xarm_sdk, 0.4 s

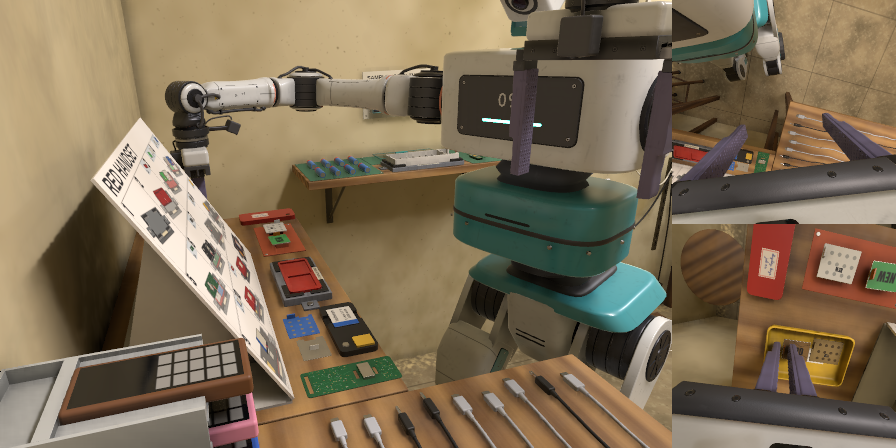R 445 -509 21, 0 0 -100, 34 94 0, 14. L 293 179 219, 0 0 -100, 0 100 0, 128. Base. Camera 819 423 358, -58 -74 -34, -78 62 -4
right.set_servo_cartesian([445.1, -509.2, 21.0, -179.9, -0.1, 160.0])
right.set_gripper_position(92)
left.set_servo_cartesian([293.3, 178.6, 219.1, -180.0, 0.0, 180.0])
left.set_gripper_position(850)
base.move(0.0, 0.0, 0.0)

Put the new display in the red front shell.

right.set_servo_cartesian([421.0, -468.5, 46.1, -179.9, 0.0, 160.0])
left.set_servo_cartesian([293.2, 178.7, 219.1, -180.0, 0.0, 180.0])
base.move(-0.1, 0.0, 0.0)
